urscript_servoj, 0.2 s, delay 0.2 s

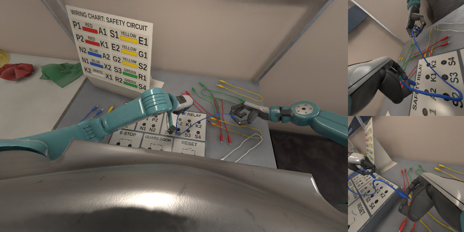R joints 45 72 -74 103 129 -36 -7, 358 -221 944, -42 68 -60, 90 36 -22, 1, tips 18 34 106, 19 57 107, 6 45 63. L joints 29 21 -57 126 15 -81 19, 365 6 955, 15 2 -99, -68 73 -8, 0, tips 17 -40 106, 19 -57 108, 6 -44 64. Torso joints 389. Base. Camera 104 9 1424, 44 6 -90, 14 -99 0
servoj([0.7877, 1.2563, -1.2940, 1.8055, 2.2471, -0.6211, -0.1138]) # right
rq_move(252) # right
set_thumb([0.018, 0.034, 0.106]) # right
set_index([0.019, 0.057, 0.107]) # right
set_middle([0.006, 0.045, 0.063]) # right
servoj([0.5048, 0.3740, -0.9939, 2.2044, 0.2607, -1.4113, 0.3351]) # left
rq_move(255) # left
set_thumb([0.017, -0.040, 0.106]) # left
set_index([0.019, -0.057, 0.108]) # left
set_middle([0.006, -0.044, 0.064]) # left
set_torso([0.389])
set_base([0.000, 0.000, 0.0000])

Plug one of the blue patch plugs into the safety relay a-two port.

servoj([0.7300, 1.1738, -1.2479, 1.8150, 2.4325, -0.6741, -0.0724]) # right
rq_move(255) # right
set_thumb([0.018, 0.042, 0.102]) # right
set_index([0.020, 0.049, 0.103]) # right
servoj([0.4967, 0.3805, -0.9821, 2.1843, 0.3035, -1.4290, 0.3559]) # left
rq_move(254) # left
set_thumb([0.018, -0.043, 0.104]) # left
set_index([0.020, -0.053, 0.106]) # left
set_middle([0.006, -0.045, 0.064]) # left
set_base([0.000, 0.000, -0.0002])
